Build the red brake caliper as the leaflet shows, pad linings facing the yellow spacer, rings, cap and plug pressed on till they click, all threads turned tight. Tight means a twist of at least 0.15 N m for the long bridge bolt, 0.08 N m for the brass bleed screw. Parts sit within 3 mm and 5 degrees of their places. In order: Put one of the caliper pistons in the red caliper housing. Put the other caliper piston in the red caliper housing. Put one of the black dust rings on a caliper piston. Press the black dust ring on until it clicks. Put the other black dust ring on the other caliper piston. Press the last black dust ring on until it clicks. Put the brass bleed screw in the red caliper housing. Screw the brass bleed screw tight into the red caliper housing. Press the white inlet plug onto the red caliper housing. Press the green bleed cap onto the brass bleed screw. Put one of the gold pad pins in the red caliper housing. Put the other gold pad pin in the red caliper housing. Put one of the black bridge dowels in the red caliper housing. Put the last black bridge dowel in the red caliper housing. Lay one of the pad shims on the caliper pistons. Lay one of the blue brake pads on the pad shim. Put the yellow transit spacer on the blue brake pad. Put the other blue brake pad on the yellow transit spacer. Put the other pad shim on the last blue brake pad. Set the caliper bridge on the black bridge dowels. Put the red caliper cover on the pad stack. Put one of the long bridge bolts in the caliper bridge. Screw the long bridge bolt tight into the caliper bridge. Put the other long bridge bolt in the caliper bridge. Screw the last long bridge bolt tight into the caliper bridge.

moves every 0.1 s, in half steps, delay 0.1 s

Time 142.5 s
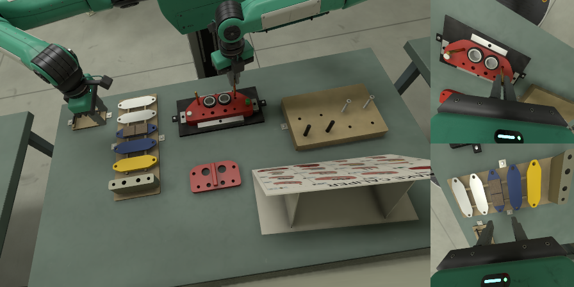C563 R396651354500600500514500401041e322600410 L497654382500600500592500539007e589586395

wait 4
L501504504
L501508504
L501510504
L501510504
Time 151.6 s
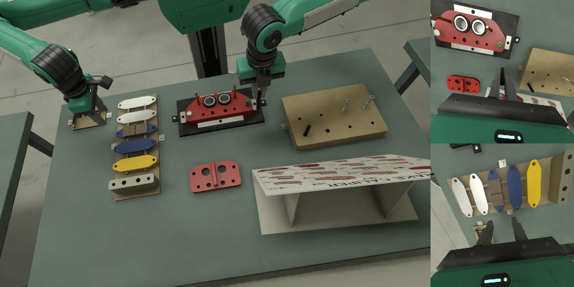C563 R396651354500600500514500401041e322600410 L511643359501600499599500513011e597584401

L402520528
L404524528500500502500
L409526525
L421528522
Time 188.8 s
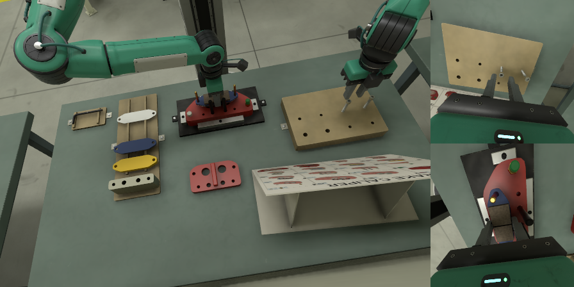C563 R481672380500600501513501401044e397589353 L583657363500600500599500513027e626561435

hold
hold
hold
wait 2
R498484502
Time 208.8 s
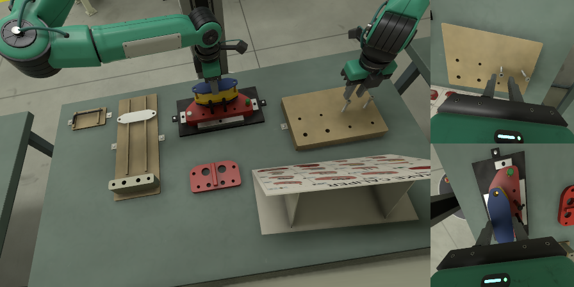C563 R481657380500600500513500401044e396579351 L583657363500600500599500513027e626561435

R498510500
R498510500
R498512502
R498518502
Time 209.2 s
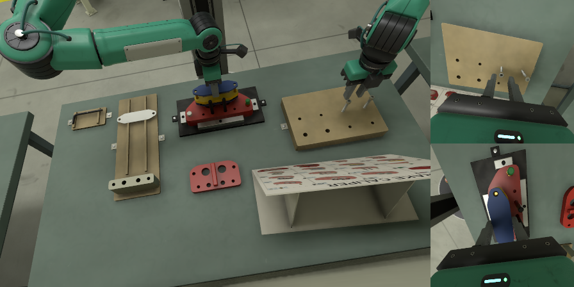C563 R481659380500600501513501401044e396581351 L583657363500600500599500513027e626561435

R498524502
R496520501
R498510500
R498504502
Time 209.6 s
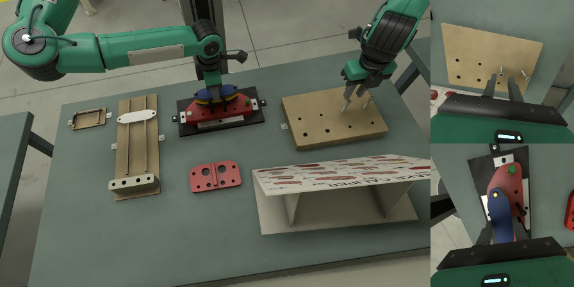C563 R481664380500600501513501401044e396584352 L583657363500600500599500513027e626561435

R498500502
hold
hold
R498500502500500500510
hold
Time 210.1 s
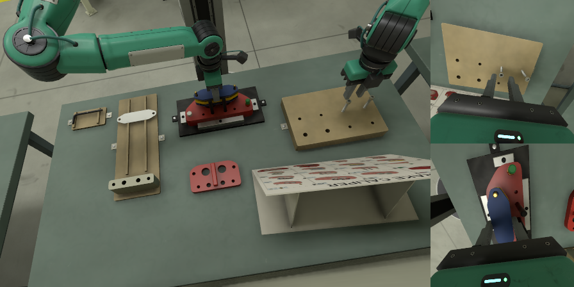C563 R481665380500600501513501401044e396584352 L583657363500600500599500513027e626561435

hold
R498498500
hold
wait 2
R498484502
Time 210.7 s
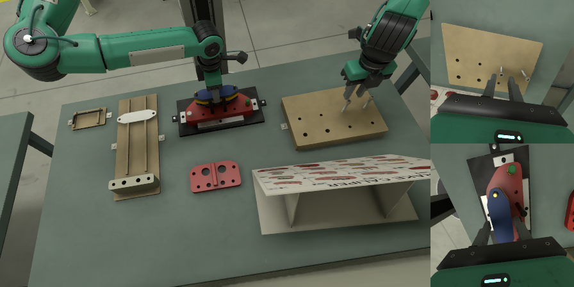C563 R481665380500600501513501401054e396584352 L583657363500600500599500513027e626561435

R498466502
R498446502
R492438502
R467454499e465464499
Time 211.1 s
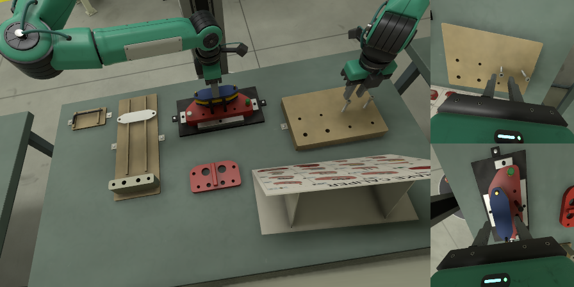C563 R481656380500600501513501401054e396581351 L583657363500600500599500513027e626561435

R438480496
R411502496
R395514495
R389524494
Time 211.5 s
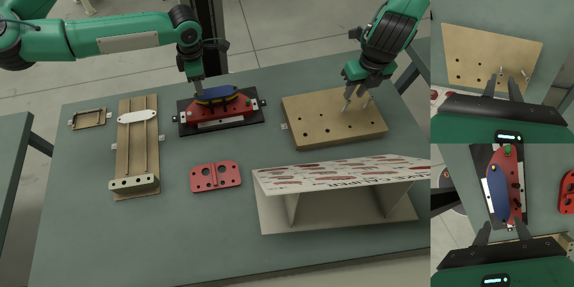C563 R464654379500600501513501401054e377575356 L583657363500600500599500513027e626561435

R389528494498498500500e392486552
R391530494e398486559
R393532493e403488567
R393534493e408486572
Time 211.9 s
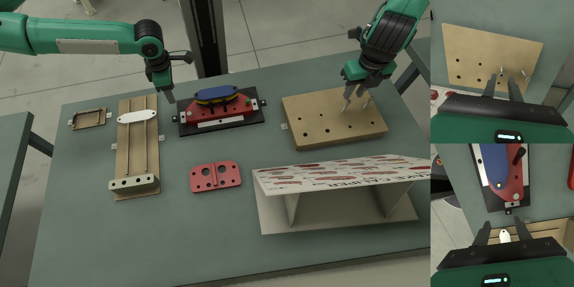C563 R440660377500600500514500401054e354572369 L583657363500600500599500513027e626561435

R393538495e417482572
R395540495
R399542494
R411540496
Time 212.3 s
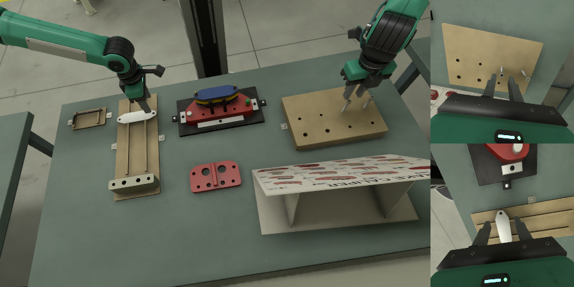C563 R420668376500600500514500401054e340570381 L583657363500600500599500513027e626561435

R426540497
R454532497
R477522498
R492510500
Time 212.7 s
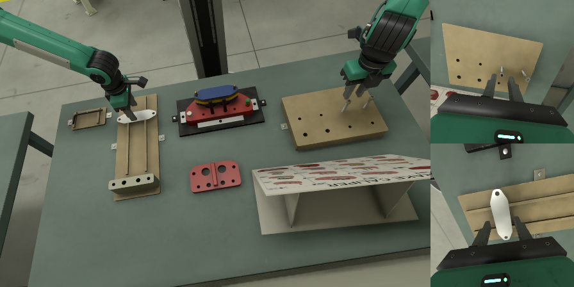C563 R407676375500600500514500401054e332568392 L583657363500600500599500513027e626561435

hold
hold
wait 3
R503498504
hold
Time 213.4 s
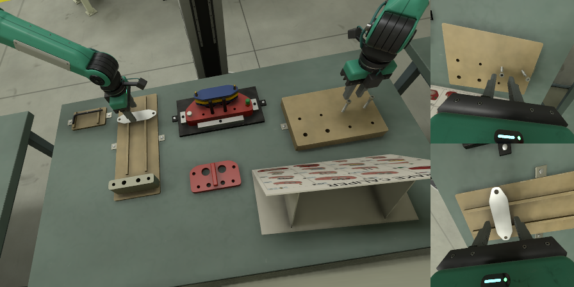C563 R406677375500600500514500401054e332569392 L583657363500600500599500513027e626561434

hold
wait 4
R500506502
R500512502
R500520502
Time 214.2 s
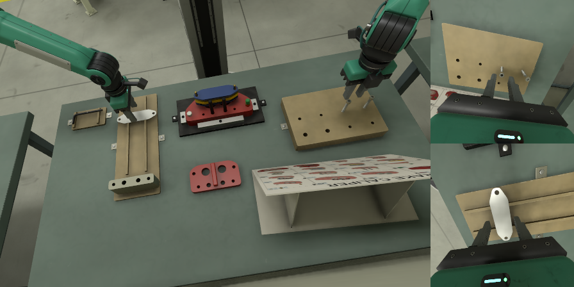C563 R407677375500600500514500401054e332569392 L583657363500600500599500513027e626561435

R500524502
R500520502
R498512502
Re506498491
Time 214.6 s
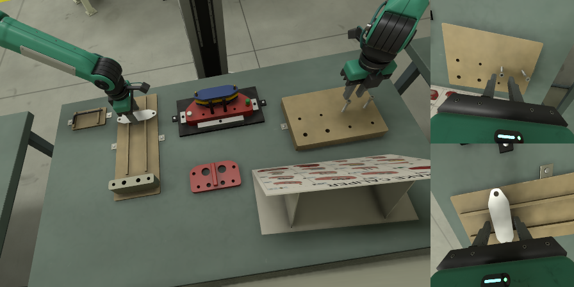C563 R407682375500600500514500401054e334571390 L583657363500600500599500513027e626561435

R500500502
hold
R500498502500500500476
hold
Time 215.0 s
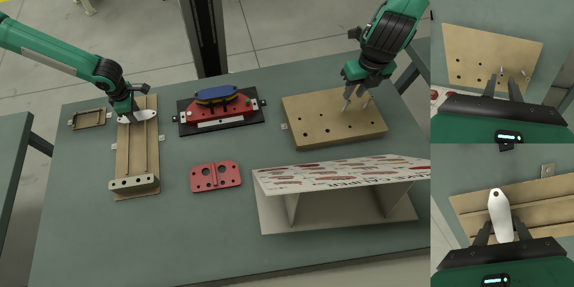C563 R407683375500600500514500401054e334571389 L583657363500600500599500513027e626561435

hold
hold
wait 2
R500484502
R502468502
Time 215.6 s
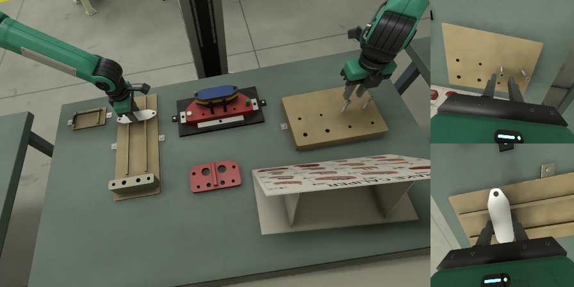C563 R407683375500600500514500401043e334571389 L583657363500600500599500513027e626561435

R509442502
R521420504
R544412505
R563420508
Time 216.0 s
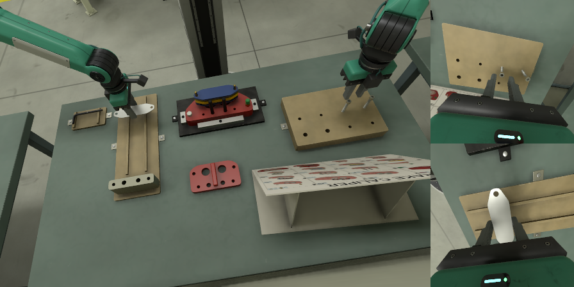C563 R410669375500600500514500401043e332566392 L582657363500600500599500513027e626561435

R579432508e543498442
R591444508e560502425
R600456508e576504413
R602466510
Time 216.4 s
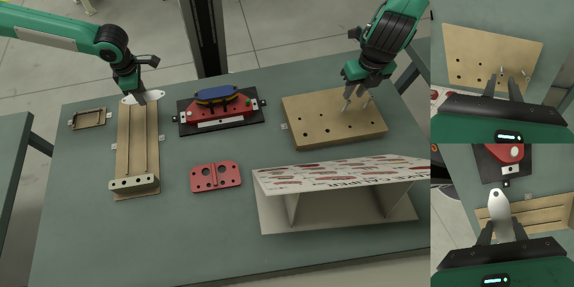C563 R425657376500600500514500401043e339566382 L583657363500600500599500513027e626561434

R602476510
R606482511
R606488509500502498500e610518431
R606492509
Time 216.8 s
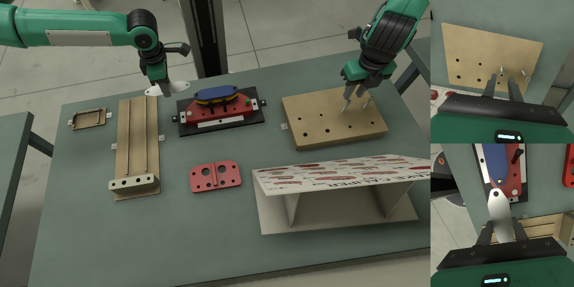C563 R447651378499600500514500401043e359570364 L583657363500600500599500513027e626561434

R604498510
R600506512
R587512509
R573516508
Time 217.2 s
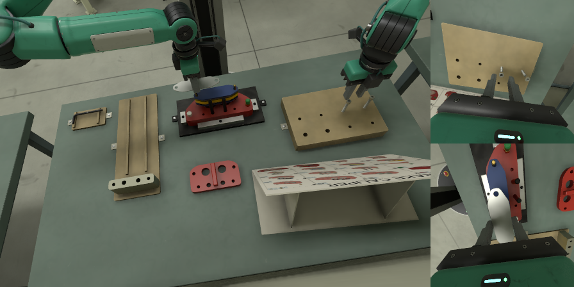C563 R470651380500600500513500401043e384574353 L583657363500600500599500513027e626561435

R544518505e553514491
R521516504
R506508501
hold
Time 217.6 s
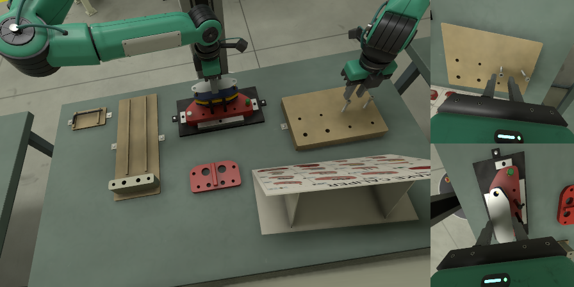C563 R481655381500600500513500401043e396578350 L583657363500600500599500513027e626561435

hold
hold
hold
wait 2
R494498501
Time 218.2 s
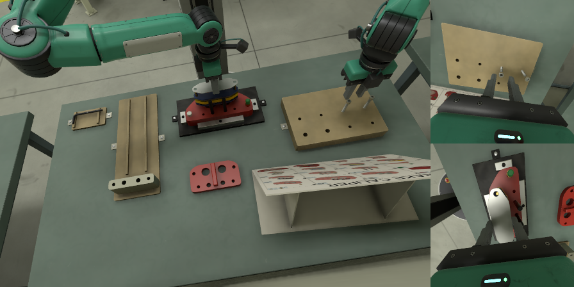C563 R482656381500600500513500401043e396578350 L583657363500600500599500513027e626561435

hold
hold
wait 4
R500504502500500502500
R500508500
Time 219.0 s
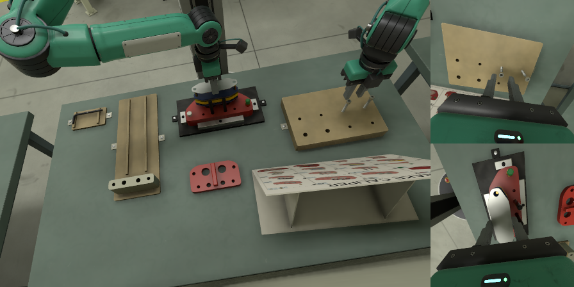C563 R481656380500600500513500401043e396579350 L583657363500600500599500513027e626561435

R500512500
R498512502
R496516503
R496518503
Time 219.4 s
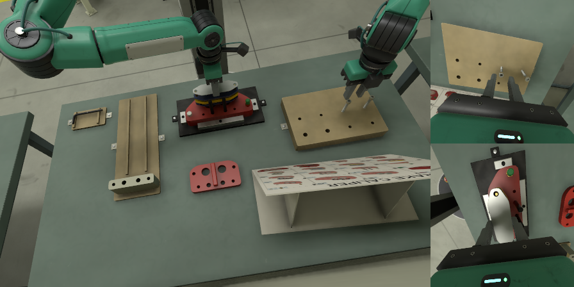C563 R481659380499600500513500401043e397580351 L583657363500600500599500513027e626561435

R498516500
R500512500
R498506502
hold
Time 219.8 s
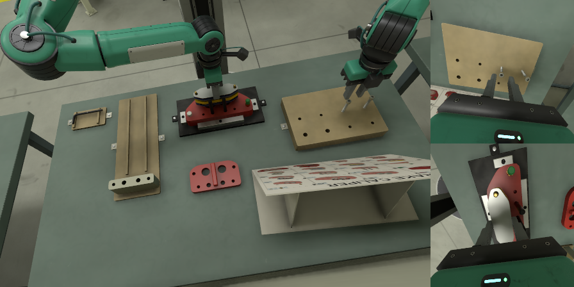C563 R481662380499600500513500401043e397582351 L583657363500600500599500513027e626561435

hold
hold
R498498500500500500511
hold
hold
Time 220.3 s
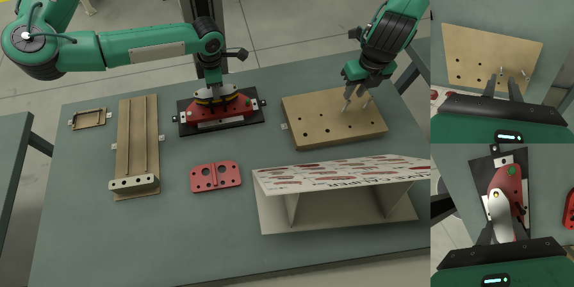C563 R481662380499600500513500401054e397582351 L583657363500600500599500513027e626561435

R498500502
hold
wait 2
R498484502
R498470500
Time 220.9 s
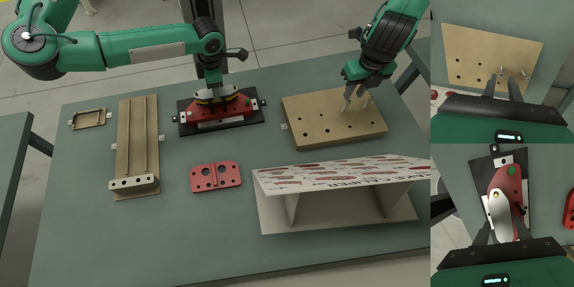C563 R481662380499600500513500401054e397582351 L583657363500600500599500513027e626561435

R493458497
R488454490
R470462471
R451476449500500500490
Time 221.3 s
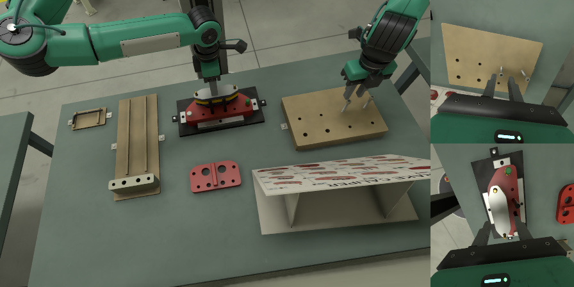C563 R479653377499600500513500401054e392576351 L583657363500600500599500513027e626561435

R435488433e426466515
R428494427
R428498425
R428502425
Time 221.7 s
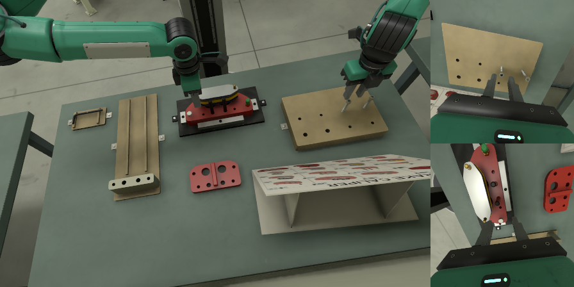C563 R464652362499600500513501401044e376570355 L583657363500600500599500513027e626561435

R430504426
R428506425
R428508425
R430510426e462490522
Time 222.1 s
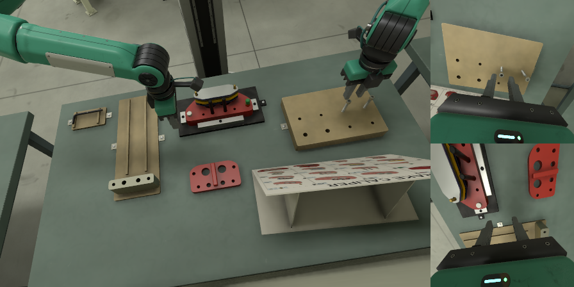C563 R451653347499600501513501401044e365568360 L583657363500600500599500513027e626561435

R430512426e469488519
R430514426
R430516426
R430518428
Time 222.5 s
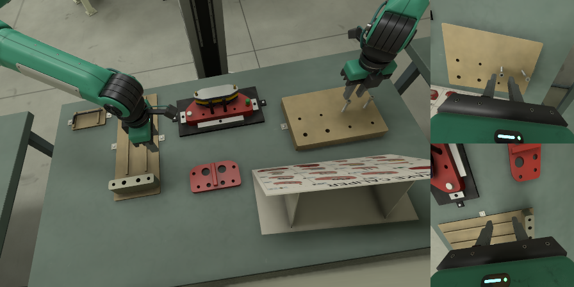C563 R436656330499600500513501401044e358566365 L583657363500600500599500513027e626561435

R430520428498498498500
R435524430
R443526438
R456526454
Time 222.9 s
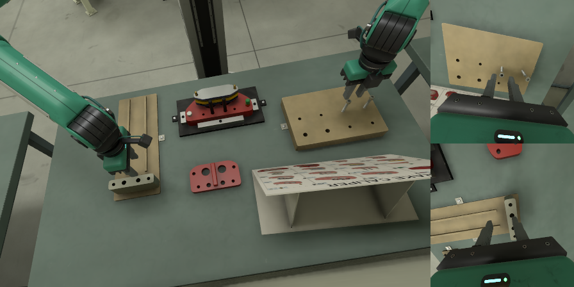C563 R422661314500600500514500401044e354568368 L583657363500600500599500513027e626561435

R472524473
R485518487
R495508497
hold
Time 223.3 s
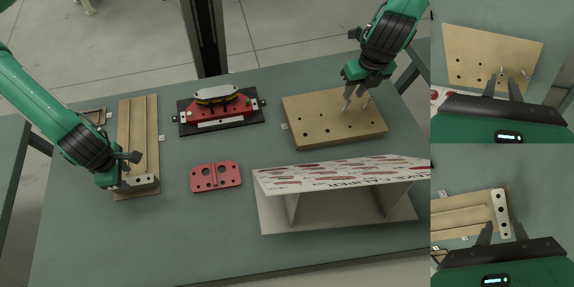C563 R416666309500600500514500401044e355570367 L583657363500600500599500513027e626561435

R500498502
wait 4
R503498504
hold
hold
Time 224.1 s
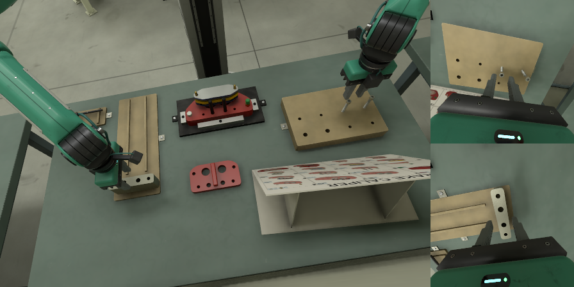C563 R416666309500600499514500401044e355570367 L583657363500600500599500513027e626561435

hold
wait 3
R500504502
R500510500
R500520500502500500500e516504489
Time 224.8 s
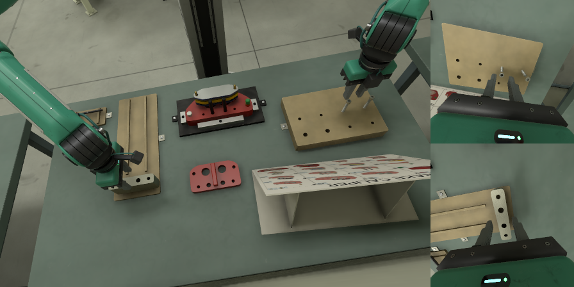C563 R417667309500600500514500401044e356571367 L583657363500600500599500513027e626561435

R500526500e518508488
R500520500
R499514504
hold
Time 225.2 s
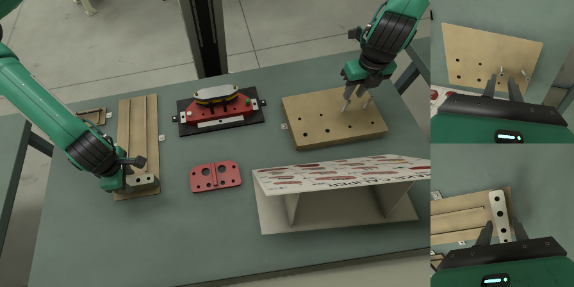C563 R416672309500600501514501401044e358572366 L583657363500600500599500513027e626561435

R500500502
hold
R500498502500500500472
hold
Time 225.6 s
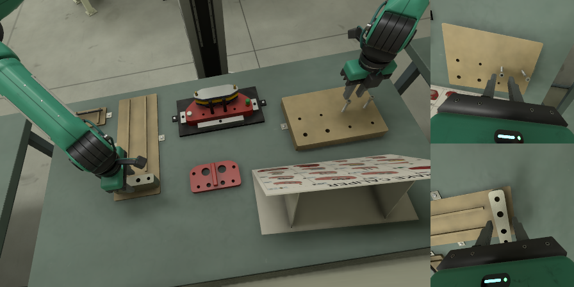C563 R417673309500600500514500401042e358572366 L583657363500600500599500513027e626561435

hold
hold
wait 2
R500486502
R503470505
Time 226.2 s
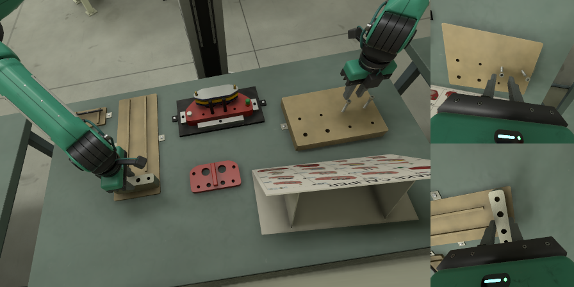C563 R417673309500600501514501401030e358572366 L583657363500600500599500513027e626561435

R517450515
R533436532
R551436549498502500500
R563442559
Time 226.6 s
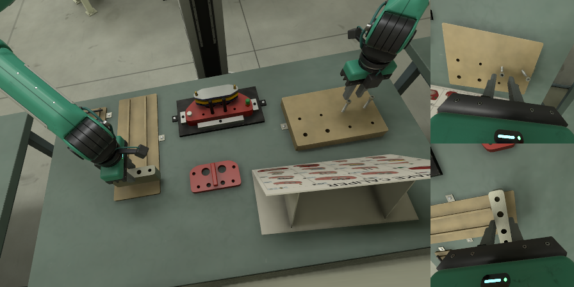C563 R421663313500600500514500401030e356569367 L583657363500600500599500513027e626561435

R570452563
R572456565
R573462569e525488481
R573464569e532492477
